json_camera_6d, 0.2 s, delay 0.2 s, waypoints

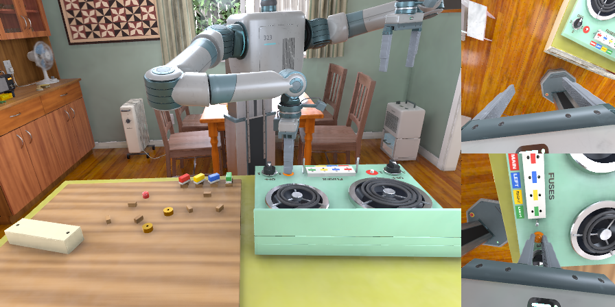R 178 44 936, 5 92 39, -28 39 -88, 19. L 582 -308 1063, 5 91 40, -89 23 -40, 128. Base. Camera 507, -5 -91 -40
{"right": {"position": [0.178, 0.044, 0.936], "rotation": [0.958, 0.066, -0.278, -0.281, 0.392, -0.876], "gripper": 0.019}, "left": {"position": [0.582, -0.308, 1.063], "rotation": [0.461, 0.333, -0.822, -0.886, 0.230, -0.404], "gripper": 0.128}, "base": [0.000, 0.000, 0.000]}

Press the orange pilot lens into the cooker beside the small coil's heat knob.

{"right": {"position": [0.178, 0.052, 0.940], "rotation": [0.959, 0.070, -0.275, -0.280, 0.397, -0.874], "gripper": 0.000}, "left": {"position": [0.582, -0.306, 1.061], "rotation": [0.461, 0.334, -0.822, -0.885, 0.230, -0.404], "gripper": 0.128}, "base": [0.000, -0.001, 0.001]}
